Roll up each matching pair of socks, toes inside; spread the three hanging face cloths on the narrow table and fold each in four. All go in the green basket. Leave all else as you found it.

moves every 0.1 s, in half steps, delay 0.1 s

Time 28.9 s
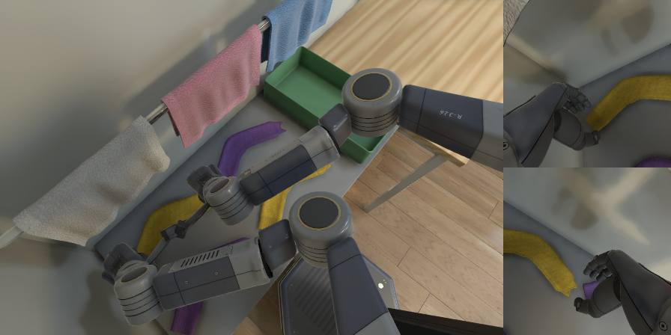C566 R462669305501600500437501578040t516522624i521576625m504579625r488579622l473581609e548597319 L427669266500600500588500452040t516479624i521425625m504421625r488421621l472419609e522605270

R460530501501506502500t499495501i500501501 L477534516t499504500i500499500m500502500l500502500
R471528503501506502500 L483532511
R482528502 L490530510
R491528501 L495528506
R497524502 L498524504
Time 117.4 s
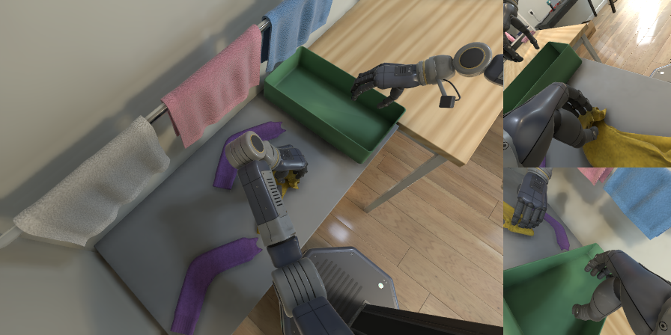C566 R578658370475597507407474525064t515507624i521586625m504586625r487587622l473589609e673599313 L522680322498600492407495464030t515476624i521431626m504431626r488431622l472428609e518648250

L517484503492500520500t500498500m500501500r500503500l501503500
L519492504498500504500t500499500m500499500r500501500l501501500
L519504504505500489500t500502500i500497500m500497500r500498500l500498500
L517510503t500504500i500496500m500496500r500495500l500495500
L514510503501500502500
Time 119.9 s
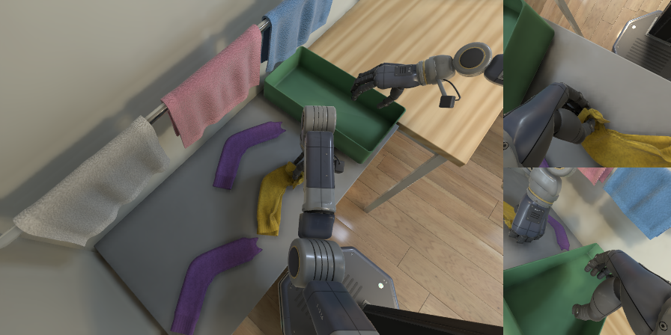C566 R578658370475597507407474525064t515507624i521586625m504586625r487587622l473589609e673599313 L528685324447580472426440471007t516461622i521440624m504438624r488440622l473438610e526641260

Lt500502501r500501500
L501498497t500502501m500501500r500502500l500502500
Lt499503501m500501500r500503500
L501498497502500499500r500502500
L499496496503500493500t499504501i500499500m500499500r500498500l500498500
L498496497504500488500t500505501i500497501m500499501r500495500l500495500
L498496497508500483500t500505501m500498501r500494500l500494500
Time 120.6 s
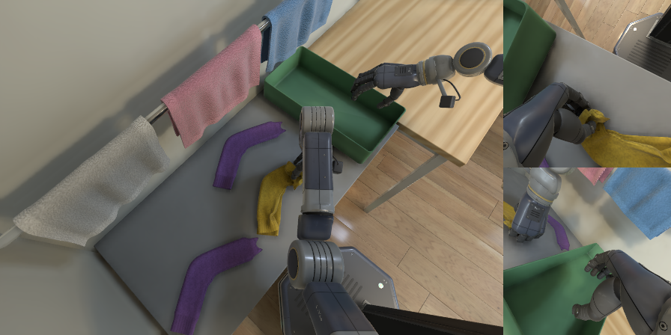C566 R578658370475597507407474525064t515507624i521586625m504586625r487587622l473589609e673599313 L528685324451583473423444470013t515467624i521439625m504438625r488440622l473439610e525642259

L498494497510500476500t500502501m500500501
L495494496510500472500
L495496496510502469500t500499500i500501500m500501500r500501500l500501500
L495496496512500468500
L495494496512500468500t500499500i500502500m500502500r500502500l500502500
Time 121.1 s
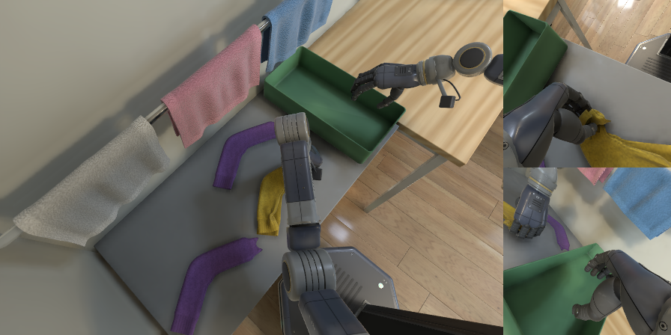C566 R578658370475597507407474525064t515507624i521586625m504586625r487587622l473589609e673599313 L528684324475595483411470466015t515468624i521438626m504438626r488437622l473436610e522646254

L495494496513500469500t500499500
L494496495513500469500
L494496495512500468500
L494496495512500468500
L494498495512500468500
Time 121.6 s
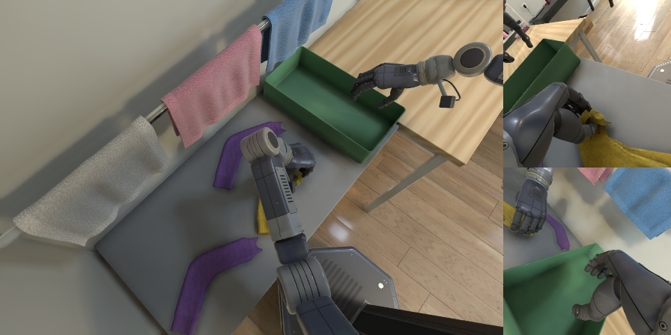C566 R578658370475597507407474525064t515507624i521586625m504586625r487587622l473589609e673599313 L528683324508600496407506464013t515468624i521439626m504439626r488439622l473437610e520649249

L491498494512500468500
L491498494512500468500
L491500494512500468500
L493500493512500468500
L491498494512500468500
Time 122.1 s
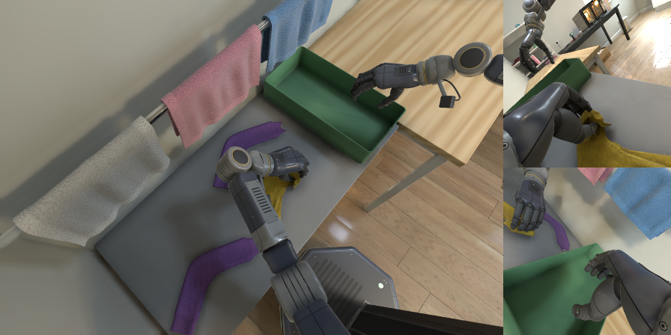C566 R578658370475597507407474525064t515507624i521586625m504586625r487587622l473589609e673599313 L527683323536593507413536466013t515468624i521439626m504439626r488439622l473437610e518650247

L492498496512500468500
L494498495513500469500
L494500495511500470500
L495502496508500473500t500502500i500497500m500497500r500498500l500498500
L498500497506500484500
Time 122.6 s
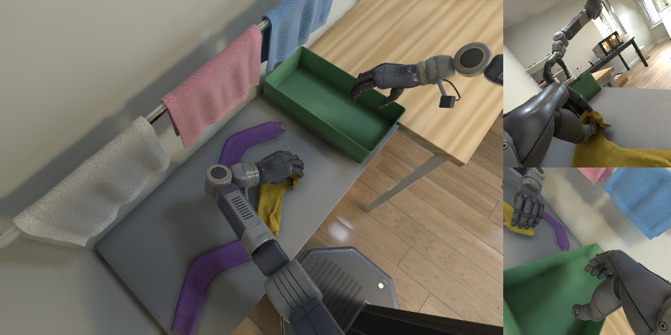C566 R578658370475597507407474525064t515507624i521586625m504586625r487587622l473589609e673599313 L526682323561578516428563472014t515468624i521439626m504439626r488438622l473436610e514648248

L501496497503500493500t500505500i500495500m500495500r500495500l500495500
L503496498
L503496498t500505500i500495500m500495500r500494500l500494500
L501496497499500503500
L498494497499500506500t500505500i500495500m500495500r500495500l500495500
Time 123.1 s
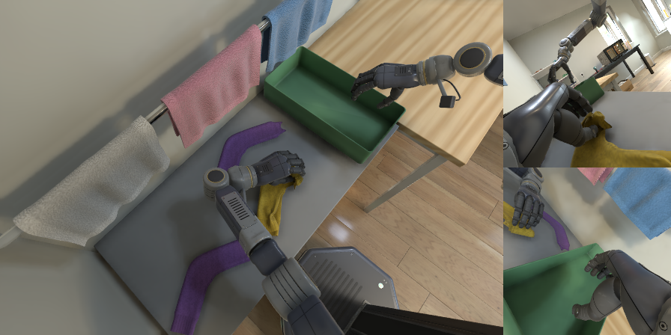C566 R578658370475597507407474525064t515507624i521586625m504586625r487587622l473589609e673599313 L526682323563576517429565472027t515474624i521432626m504432626r487431622l472429610e514648248

L497494495498500508500t500504500
L493494493497500509500t500505500i500495500m500495500r500496500l500496500
L487494492497500509500t500504500i500496500r500496500l500496500
L483494492495500511500t500505500i500495500m500495500r500495500l500495500
L485494493495500513500t500504500
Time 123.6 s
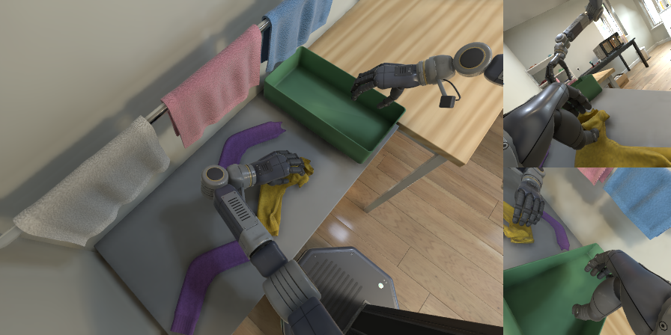C566 R578658370475597507407474525064t515507624i521586625m504586625r487587622l473589609e673599313 L523681322556582514424557470039t515480624i521426626m504426626r487425622l472423610e514649248

L485494493494500519500t500504500i500496500m500496500r500496500l500496499
L484498491491500526500t500503500i500498500
L484498491489500530500
L491498494490500531500
L495498496490500531500t500499500i500501500m500501500r500501500l500501500
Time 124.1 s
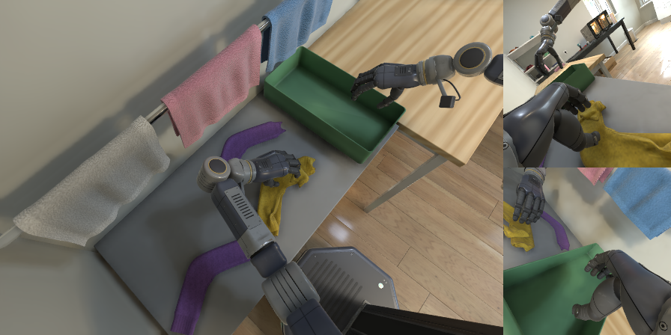C566 R578658370475597507407474525064t515507624i521586625m504586625r487587622l473589609e673599313 L518680320534594506412534466047t515484624i521422626m504422626r487421622l472419609e514649247

L498500497488500532500
L498500497488500532500t500497500i500502500r500502500l500502500
L501500497488500532500t501493499i500504499m500502499
L501500497489500530500t500499500i500501500r500502500l500502500
L502500499489500527500i500501500
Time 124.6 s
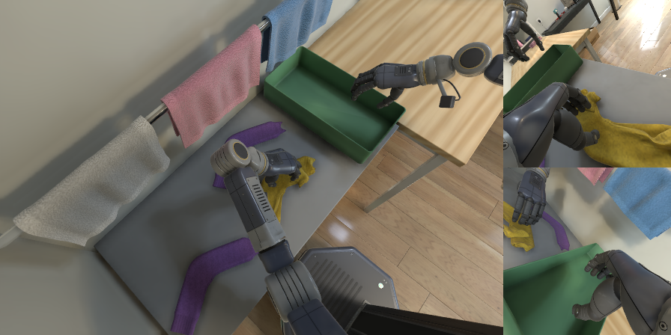C566 R578658370475597507407474525064t515507624i521586625m504586625r487587622l473589609e673599313 L517681320505600494407502464039t515479624i521426625m504424625r487423622l472421609e515649248

L502500499491500523500t500502500m500501500r500502500l500502500
L502500499494500516500
L502500496497500509500
L501500497499500506500
L501500497
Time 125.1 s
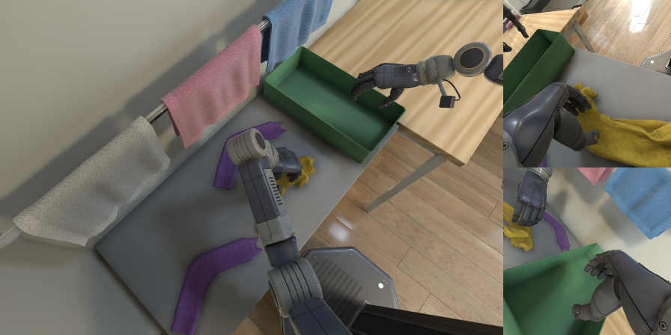C566 R578658370475597507407474525064t515507624i521586625m504586625r487587622l473589609e673599313 L517681320491599489408487464041t515481624i521425625m504425625r487425622l472423609e516648249

hold
hold
L502492496501500497500t500499500i500501500
L503486493503502493500t500495500i500503500m500501500r500502500l500502500
L503482493503500491500t500500501i500501500m500500501
L507484493503500491500t500496500i500503500m500502500r500504500l500504500
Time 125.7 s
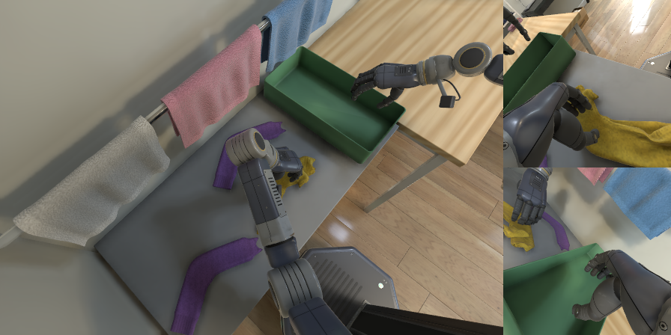C566 R578658370475597507407474525064t515507624i521586625m504586625r487587622l473589609e673599313 L517679319495599490407491464037t515479624i521427625m504425625r487426622l472425609e516648249

L517490493t500498500m500503500
L525496495m500501500r500504500l500503500
L530500499499500503500t500493499i500504499m500502499
L532504500497500507500t500501500i500501500m500501500l501502500
L524510500496500512500t500497500i500502500m500502500
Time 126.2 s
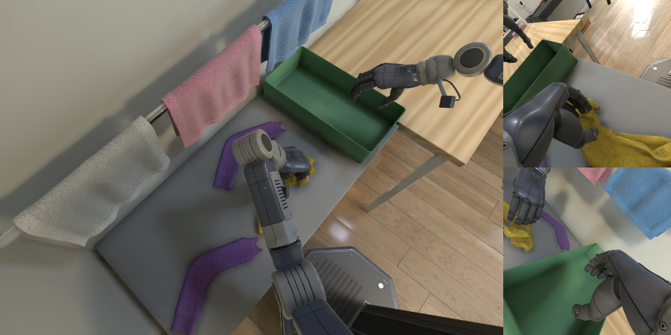C566 R578658370475597507407474525064t515507624i521586625m504586625r487587622l473589609e673599313 L525679319493599490407490464030t515475624i521431625m504428625r488431622l472429609e518650248

L514514500496500515500t500500501i500501501m500502501r500501500l500502500
L508514502494500516500t500499500i500501500m499500500
L507514503494500516500t500494499i500504499m500502499
L505508504497500509500t500499500i500501500m500503500
L502502506
